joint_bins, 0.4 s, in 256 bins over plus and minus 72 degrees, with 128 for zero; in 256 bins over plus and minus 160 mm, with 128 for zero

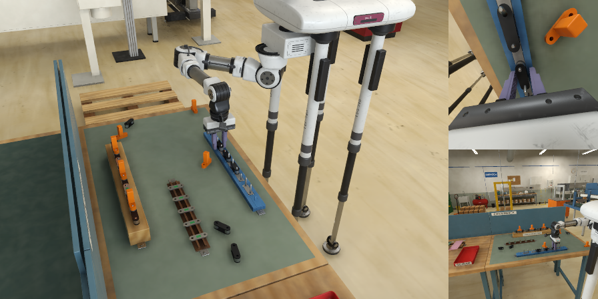R joints 37 96 -84 135 -82 90 8, 532 173 889, 0 0 -100, 100 0 0, 27. Torso joints 588. Base. Camera 990 1348 1738, -31 -76 -57, -93 37 1

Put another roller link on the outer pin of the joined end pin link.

129 131 135 127 135 131 127 63 128 128 128 128
